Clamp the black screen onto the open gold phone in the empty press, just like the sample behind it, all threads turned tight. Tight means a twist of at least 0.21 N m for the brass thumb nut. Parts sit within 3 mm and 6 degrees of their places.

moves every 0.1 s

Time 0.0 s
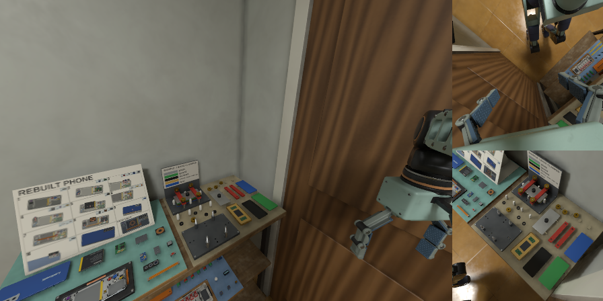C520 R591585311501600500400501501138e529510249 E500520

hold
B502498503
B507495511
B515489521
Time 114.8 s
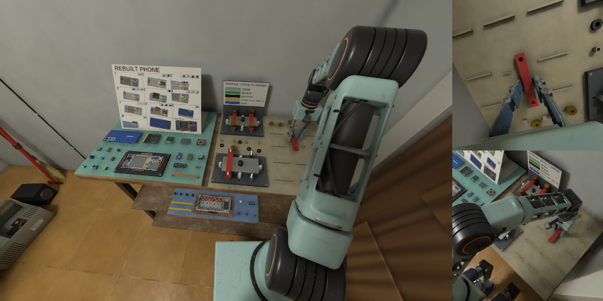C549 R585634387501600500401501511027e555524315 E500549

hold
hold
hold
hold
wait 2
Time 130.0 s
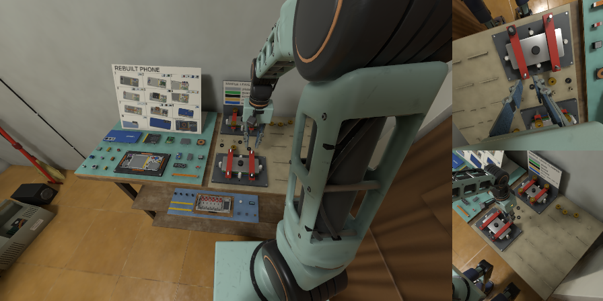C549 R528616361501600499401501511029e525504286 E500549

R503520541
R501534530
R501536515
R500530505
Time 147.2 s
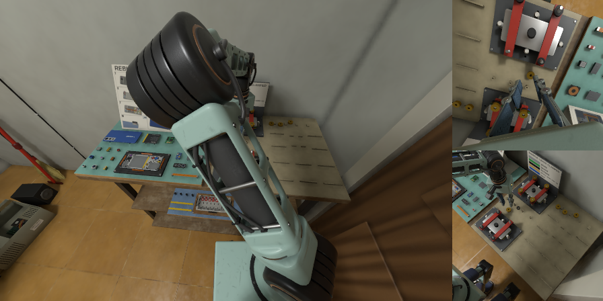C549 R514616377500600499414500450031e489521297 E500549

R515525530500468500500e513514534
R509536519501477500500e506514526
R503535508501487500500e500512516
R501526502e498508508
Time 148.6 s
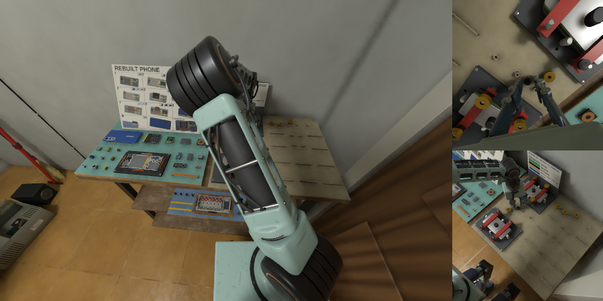C549 R519634386501600500437500422031e492529310 E500549

R499507500
R499504500
hold
hold
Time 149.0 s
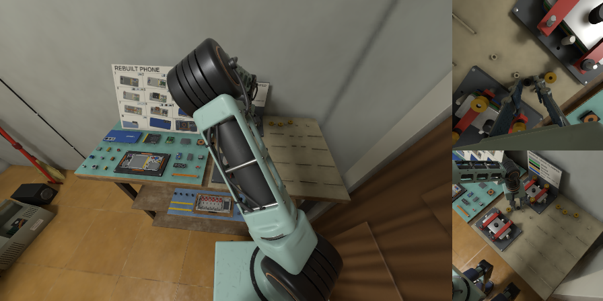C549 R519636386501600500437500422031e492530311 E500549

R501500500500500500481
hold
R500500500
hold
hold
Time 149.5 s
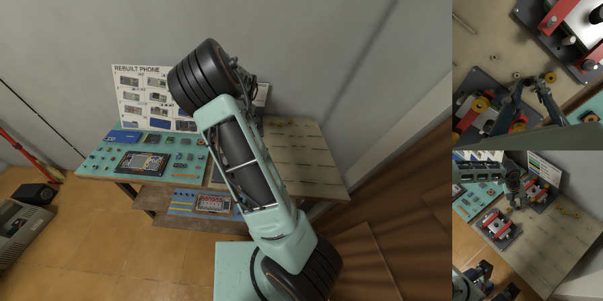C549 R519636386501600500437500422031e492529311 E500549

hold
hold
hold
hold
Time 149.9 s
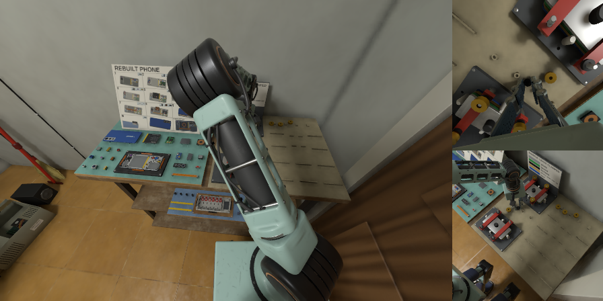C549 R519636386501600500437500422018e492529311 E500549

R500500500500500500492
hold
hold
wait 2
R500493500
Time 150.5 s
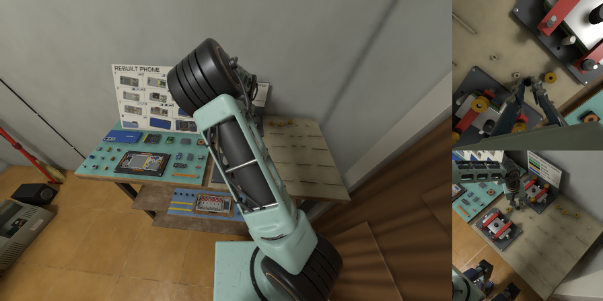C549 R519636386501600500437500422018e492529311 E500549

R500484499
R502469495e503487488
R504460490e505482481
R508459478e508475473
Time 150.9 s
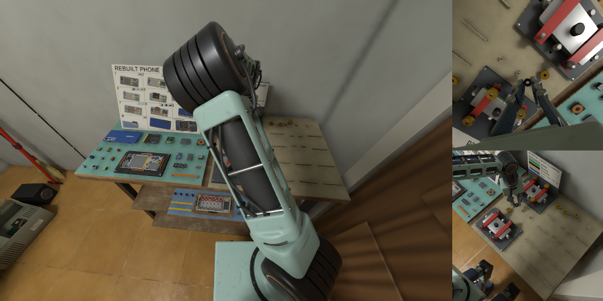C549 R520622383500600500437501422018e493524305 E500549

R513467466e511472466
R516481457e513472462
R517495453e515476464
R514503460e513482472
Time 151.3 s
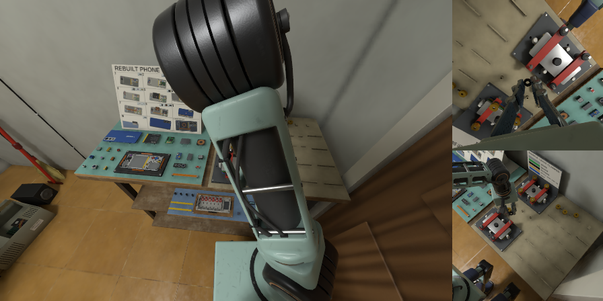C549 R526616364500600501437500422018e499512289 E500549

R511506471e510489481
R506507485e504496492
R502505495
hold
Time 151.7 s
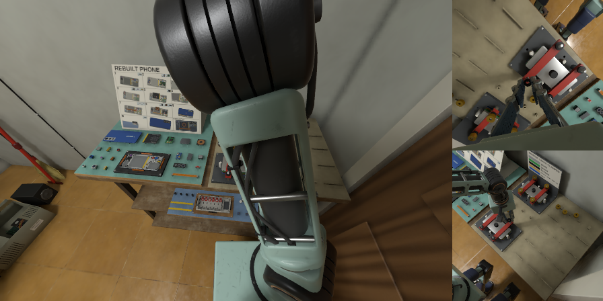C549 R528618358500600500437500422018e502509284 E500549

R500501500
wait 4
R500501500
R500503500
R500504500
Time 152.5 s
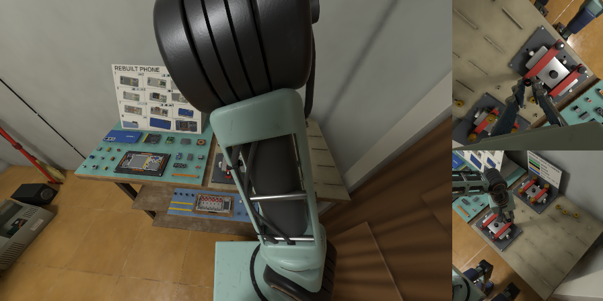C549 R528618358500600500437500422018e501509285 E500549

R500505500
R500505500
R500506500
R500505500
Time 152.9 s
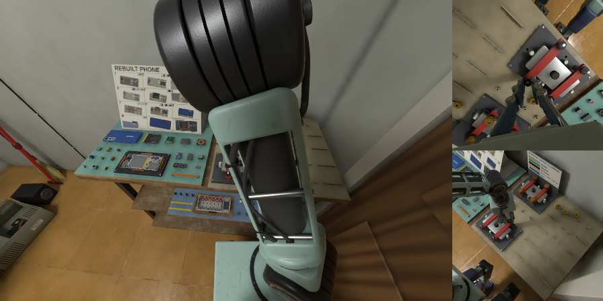C549 R528621358500600500437500422018e501510286 E500549

R500505500
R500505500
R500506500
R500506500
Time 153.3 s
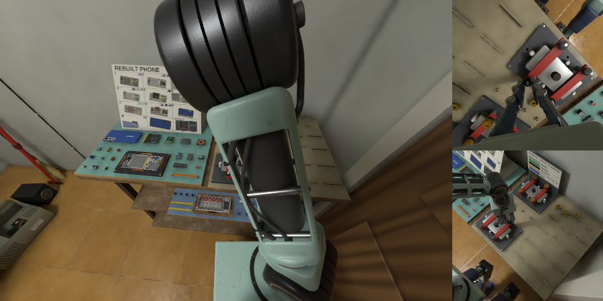C549 R528623358500600500437500422018e500510287 E500549

R500504500
hold
hold
R500500500500500500510
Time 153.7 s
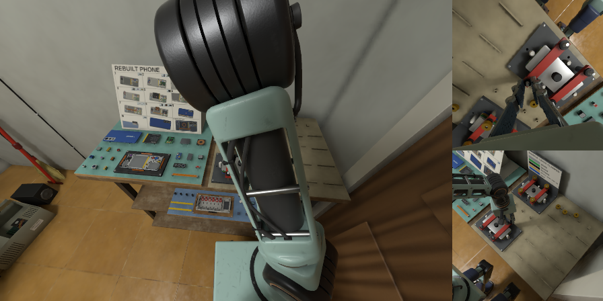C549 R528624358500600500437500422018e500511287 E500549

R500500500500500500508
hold
hold
hold
hold
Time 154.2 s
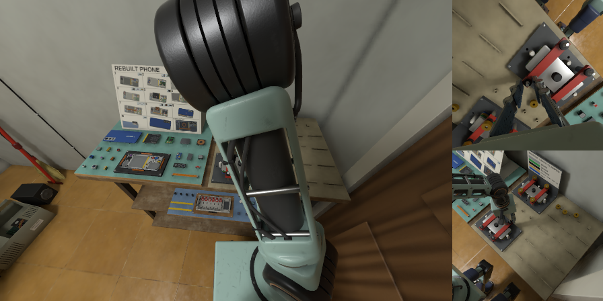C549 R528624358500600500437500422026e500511287 E500549

R500498500
R500492500e498492500
R500484500e498483501
R500477500e499478500
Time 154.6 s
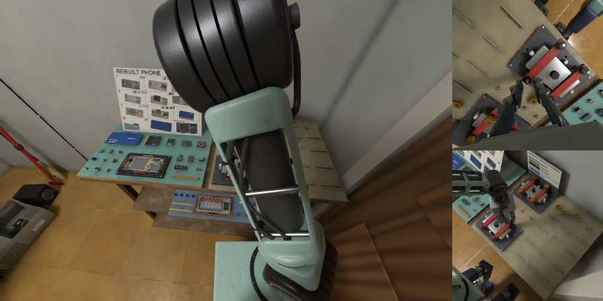C549 R528624358500600500437500422026e500512287 E500549

R500474500e501477497
R500475500e501478498
R500478500e501478499
R500480500e500480500
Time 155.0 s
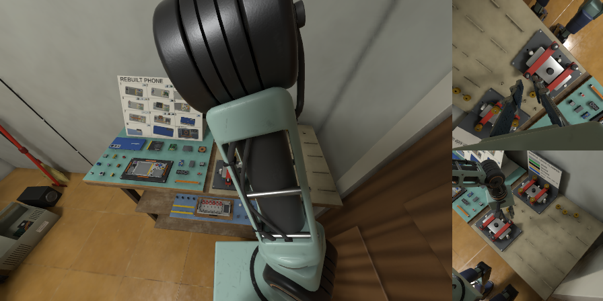C549 R528622358500600500437500422026e500511286 E500549

R500482500e499481501
R500488500e497482504
R500495500
hold
